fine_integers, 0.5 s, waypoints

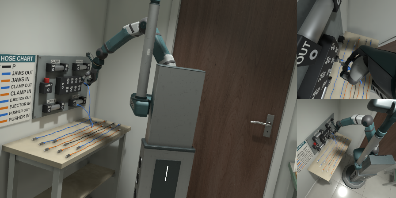R 404 482 295, -21 67 -71, 62 -47 -63, 1, tips 19 35 106, 18 57 108, 6 46 63. Base. Camera -1550 427 602, 97 -19 -18, -17 -97 15
40434,48201,29509,-21846,-8867,-807,126,1887,3501,10642,1835,5696,10820,609,4558,6266,0,0,0

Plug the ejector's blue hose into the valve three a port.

40884,49196,29187,-21692,-9874,-535,0,1999,4495,10154,2033,4708,10233,613,4515,6214,15,0,-10
